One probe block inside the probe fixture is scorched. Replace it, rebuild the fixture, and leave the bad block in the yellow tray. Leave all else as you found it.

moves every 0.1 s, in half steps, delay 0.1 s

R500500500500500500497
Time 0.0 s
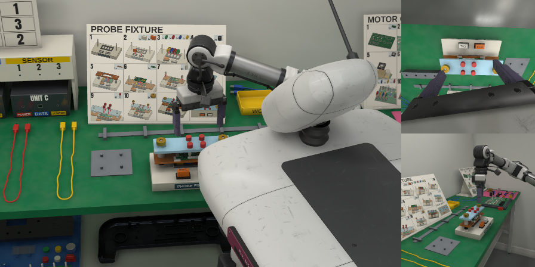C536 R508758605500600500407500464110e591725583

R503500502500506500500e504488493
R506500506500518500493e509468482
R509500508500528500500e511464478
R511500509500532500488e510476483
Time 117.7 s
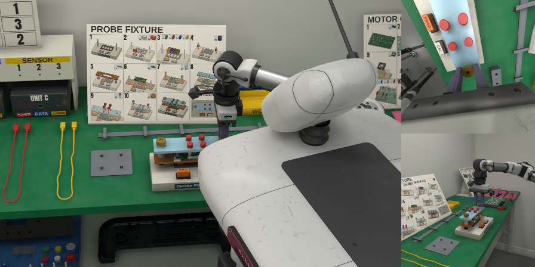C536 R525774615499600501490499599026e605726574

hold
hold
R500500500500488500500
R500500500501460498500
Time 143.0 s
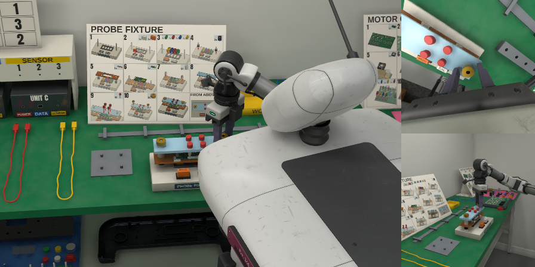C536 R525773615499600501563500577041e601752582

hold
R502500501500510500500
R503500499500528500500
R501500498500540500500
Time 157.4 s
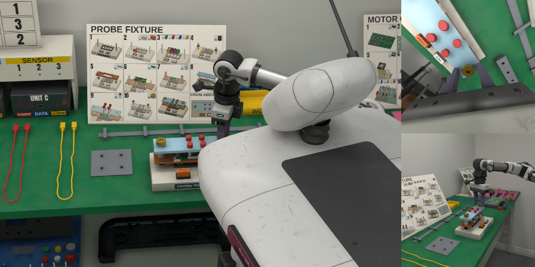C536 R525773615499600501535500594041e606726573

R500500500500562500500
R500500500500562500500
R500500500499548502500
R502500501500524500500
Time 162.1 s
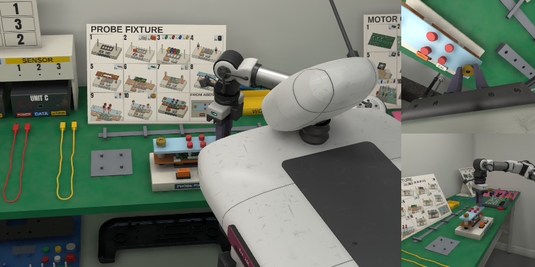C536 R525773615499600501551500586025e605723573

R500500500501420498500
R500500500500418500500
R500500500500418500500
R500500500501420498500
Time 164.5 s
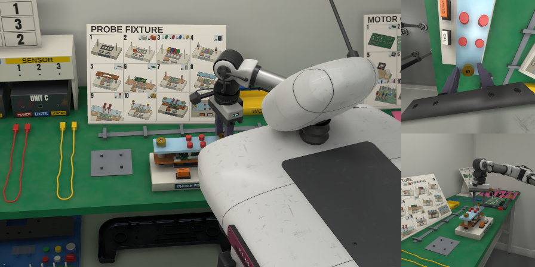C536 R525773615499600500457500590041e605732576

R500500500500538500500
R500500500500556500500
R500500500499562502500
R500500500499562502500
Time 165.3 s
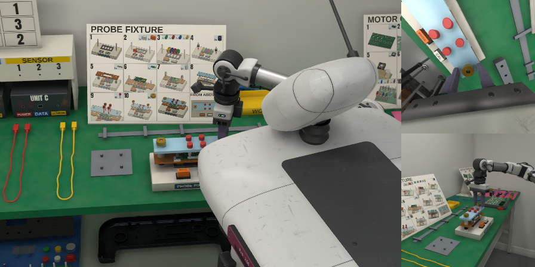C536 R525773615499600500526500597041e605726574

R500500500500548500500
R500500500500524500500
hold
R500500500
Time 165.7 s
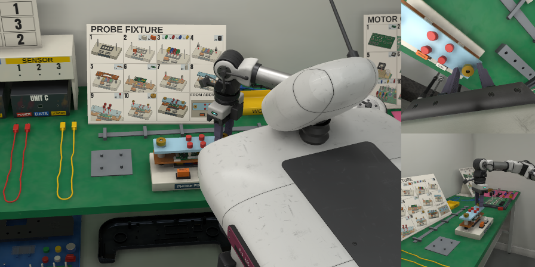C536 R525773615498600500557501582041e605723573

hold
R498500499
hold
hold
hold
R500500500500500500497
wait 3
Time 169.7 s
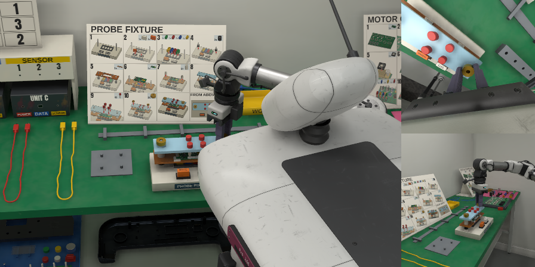C536 R525773615498600500555501584026e605723573

R500500500500478500500
R500500500500478500500
R500500500501478498500
R500500500501478498500
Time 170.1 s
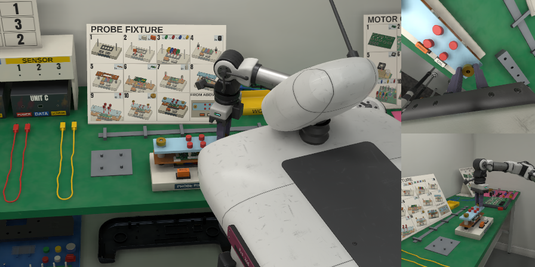C536 R525773615498600500541501591026e605725573

R500500500500478500500
R500500500500478500500
R500500500500478500500
R500500500500478500500
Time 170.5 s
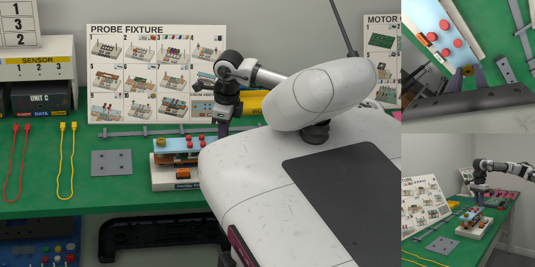C536 R525773615499600500525500597026e605726574

R500500500500480500500
R500500500500480500500
R500500500500478500500
R500500500500478500500
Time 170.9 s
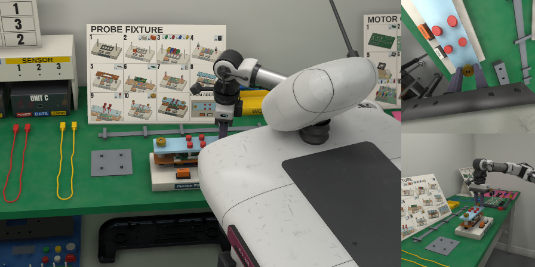C536 R525773615499600500509500600026e605727574

R500500500500478500500
R500500500500478500500
R500500500500478500500
R500500500501478498500
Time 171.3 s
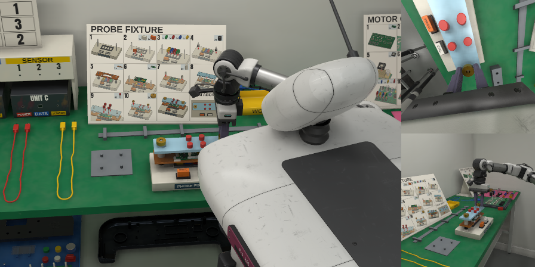C536 R525773615499600500493500600026e605729575

R500500500501478498500
R500500500500480500500
R500500500500480500500
R500500500500478500500
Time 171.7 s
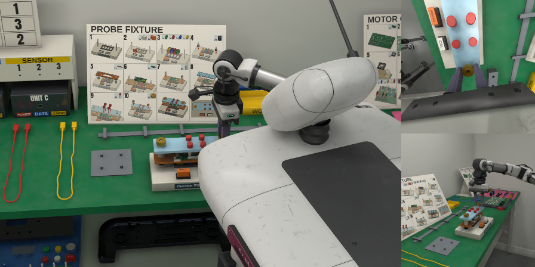C536 R525773615499600500477500597026e605730575

R500500500500478500500
R500500500500484500500
R500500500500492500500
hold
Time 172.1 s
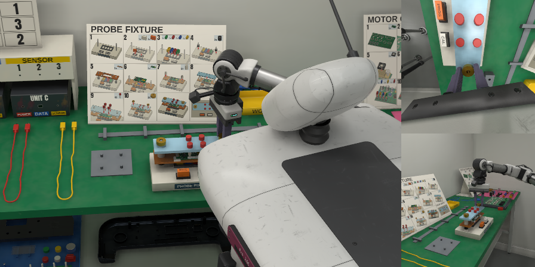C536 R525773616499600500464500593026e605731576

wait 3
R500498500
hold
R500496500
hold
hold
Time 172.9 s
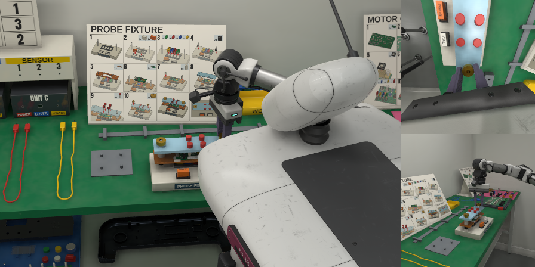C536 R525773616499600500464500593026e605731576

R498498499
hold
R500498500
R500498500
hold
R500498500
R500498500
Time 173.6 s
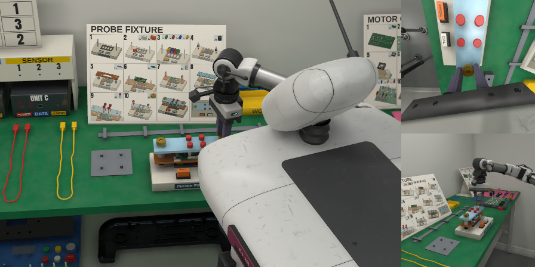C536 R525772615499600500464500593026e605731576

hold
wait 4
R500494500
R500490500
R500486500
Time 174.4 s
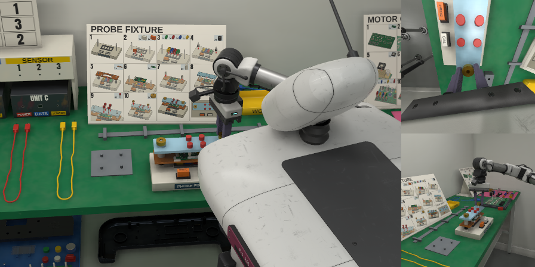C536 R525772615499600500464500593026e605730576

R499484502
R496474502
R490468501500502500500
R468468499500504500500
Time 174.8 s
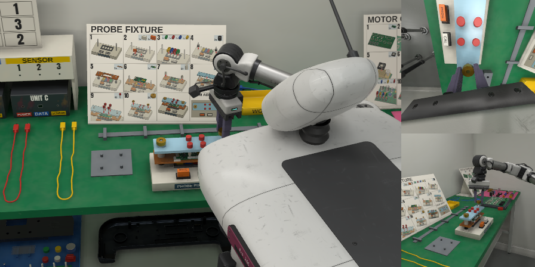C536 R525768616499600500464500593026e604728576

R445474497500506500500
R427486497500508500500
R418496497500510500500
R413500496500510500500
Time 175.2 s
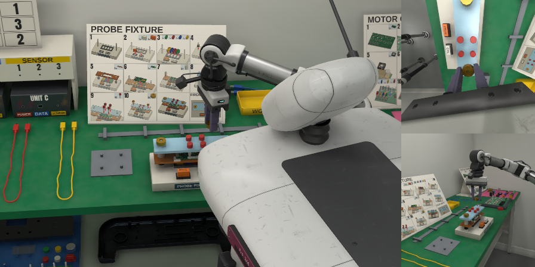C536 R514762615499600500468500595026e595724580

R412502495500510500500
R410500494500508500500
R412498495500508500500
R413496496502510501500
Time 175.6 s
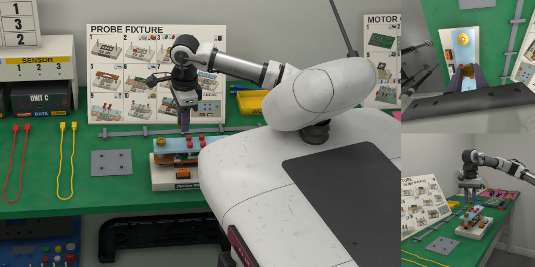C536 R495762614500600499475501597026e580721587

R413498496502510501500
R413498496500510500500
R412502498500510500500
R412508498500508500500
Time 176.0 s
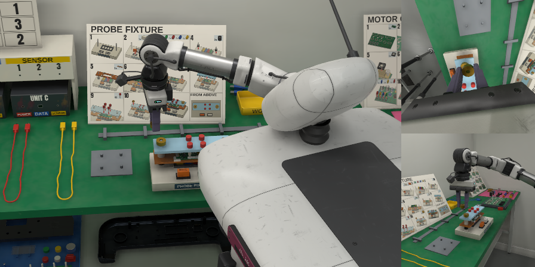C536 R477762613500600499482501598026e562719590

R417520498502508501500
R430542500502508501500
R446564500
R469576500500502500500
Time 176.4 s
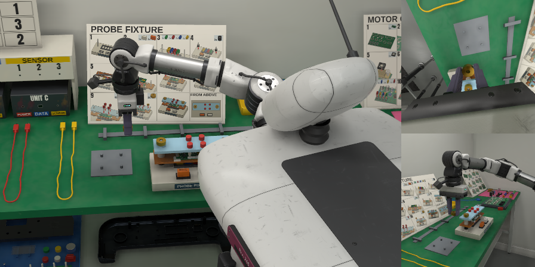C536 R459767613500600500488500599026e546721592

R486574501
R497562501
R502550497
R502532497
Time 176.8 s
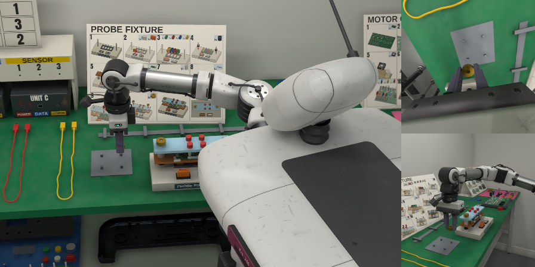C536 R455782613500600499489501599026e543728594

R501518498
R500508500
hold
hold
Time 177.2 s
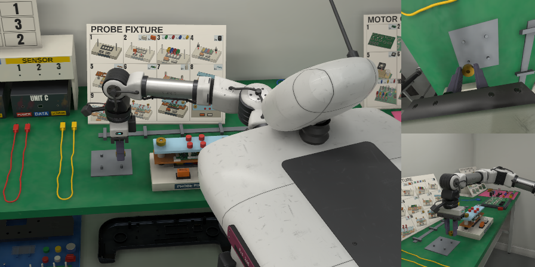C536 R455787612500600500489500599026e543730594

hold
R499504502
R501512503
R501522503
R501526503
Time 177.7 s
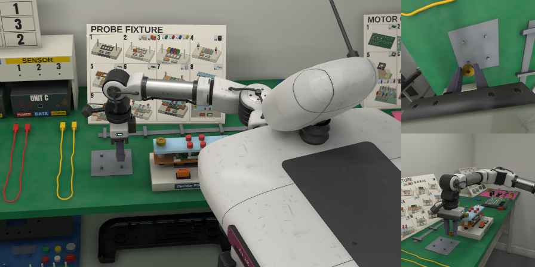C536 R455788613500600500489500599026e543731595

R499524502
R497518501
hold
hold
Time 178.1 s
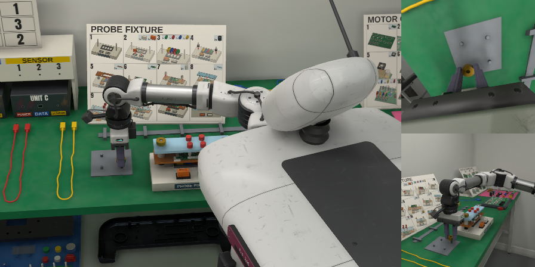C536 R455793613500600500489500599026e543733595

hold
R503500499
R503502499
R502502497502502501500
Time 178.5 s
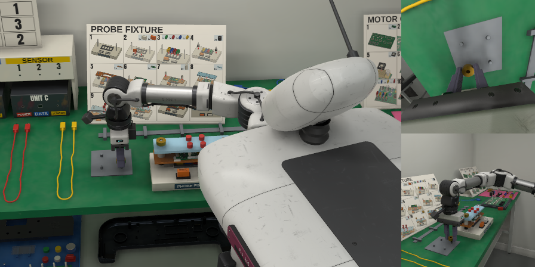C536 R455793613500600500489500599026e543734595

R502502497
hold
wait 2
R500500500
R500504500
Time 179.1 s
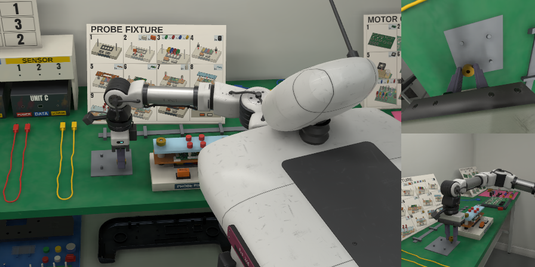C536 R455794613500600500490500599026e544734595

R500506500
R500504500
R500504500
R500506500
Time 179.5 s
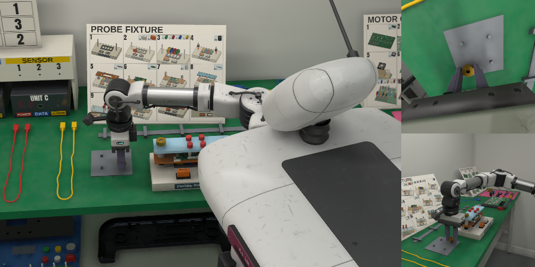C536 R455795613500600500490500599026e544734595

R500508500
R502506501
R502504501
R500504500
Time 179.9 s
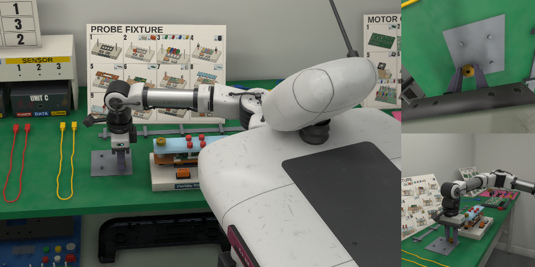C536 R455796613499600500490500599026e544735595

R500504500
R500504500
R500504500
hold
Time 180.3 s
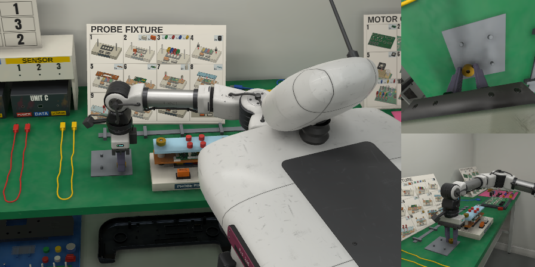C536 R455797613500600500490500599026e544735596

hold
R500502500500500500512
hold
hold
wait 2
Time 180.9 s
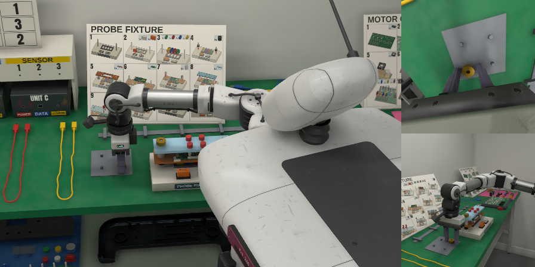C536 R455797613500600500490500599038e544735596

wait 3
R500492500
R500486500
R500476500
R500468500
R500452500
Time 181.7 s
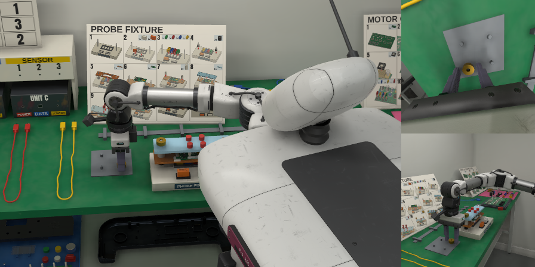C536 R455794613500600500490500599038e544734595

R502440501498500499500
R500424500
R502414501
R514414499
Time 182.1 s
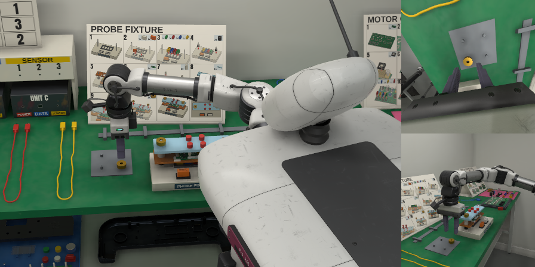C536 R455782613500600500490500599038e544728594

R532422501
R557442499
R574464494500498500500
R583484494
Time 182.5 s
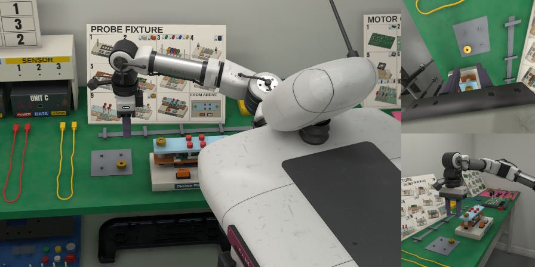C536 R462765613500600500490500599038e549720592

R580498495498500499500
R569510495
R551518496
R531524495
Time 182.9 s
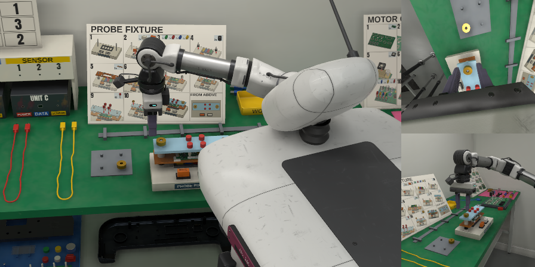C536 R479764612500600500489500599038e565719590

R514524497
R505522499
R502516501
R502510501
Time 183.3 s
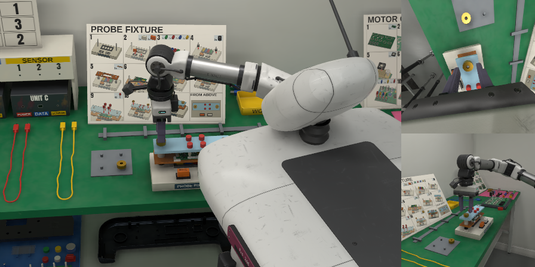C536 R483769611500600499489501599038e570721590

hold
R500500500
hold
hold
R500504500
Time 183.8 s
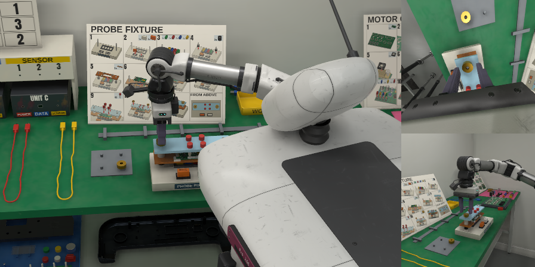C536 R483770611500600499489501599038e570722590

R498508499
R498514499
R498516499
R498516499
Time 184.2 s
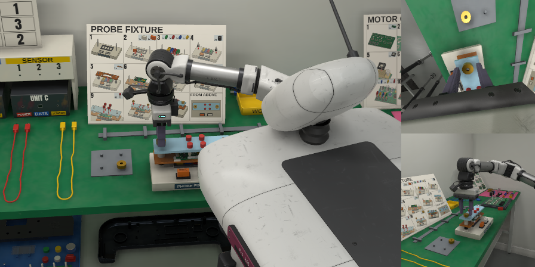C536 R483772611500600499489501599038e570722590

R500512500
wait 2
R500500500
hold
R500500500500498500497
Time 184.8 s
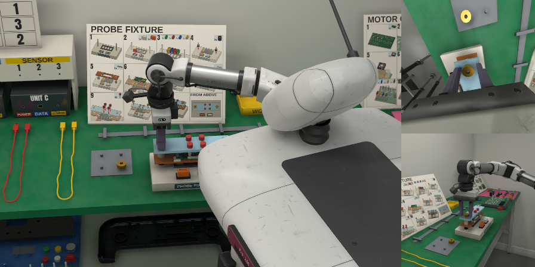C536 R483774611500600499489501599038e570724590

hold
hold
R500500500500502500497
hold
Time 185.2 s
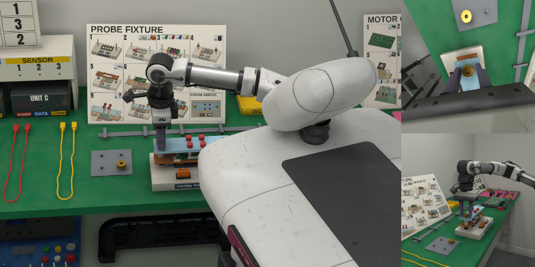C536 R483774611500600499488501599032e570724590

R500500500500500500497
hold
R500500500500500500497
hold
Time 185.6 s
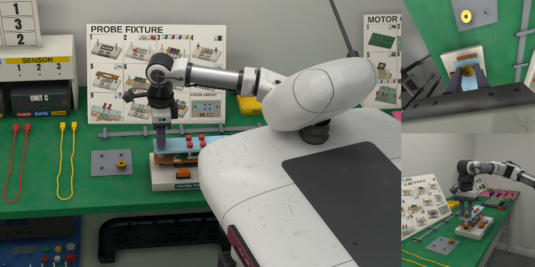C536 R483774611500600499489501599027e570724590

R500500500500500500497
hold
hold
hold
R499500502500500500497
hold
hold
R500500500
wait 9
R500500500500492500500
R500500500500480500500
R500500500500472500500
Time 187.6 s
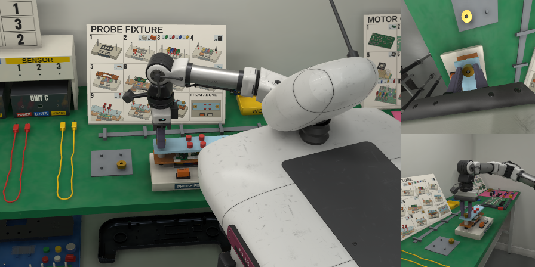C536 R483774611500600499487501599026e570724590

R500500500500470500500
R500500500500468500500
R500500500500468500500
R500500500500468500500
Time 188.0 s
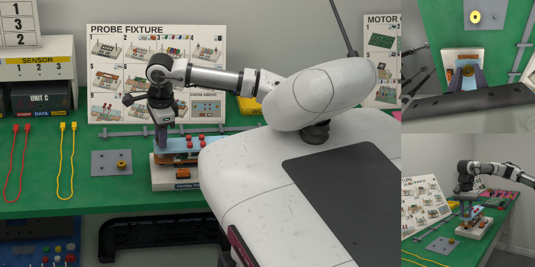C536 R483774611500600499466501594026e570725591

R500500500500468500500
R500500500500470500500
R499500502500470500500
R499500502500468500500
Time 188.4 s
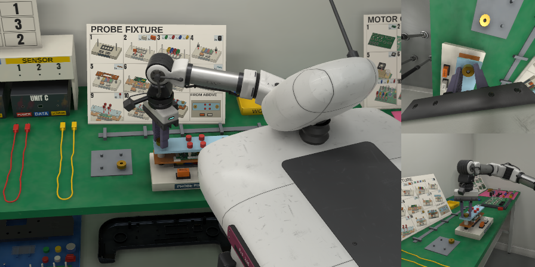C536 R483774611500600499445501584026e570727591

R499500502500468500500
R500500500500470500500
R500500500500470500500
R502500501500468500500
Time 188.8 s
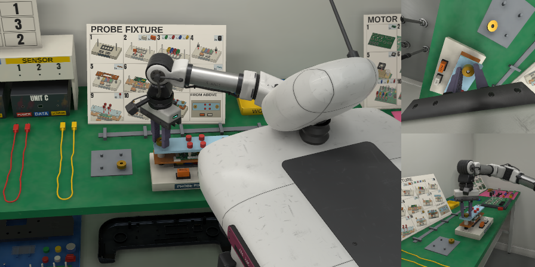C536 R483774611501600499427501569026e570728592

R500500500500468500500
R500500500500470500500
R500500500500470500500
R500500500500476500500
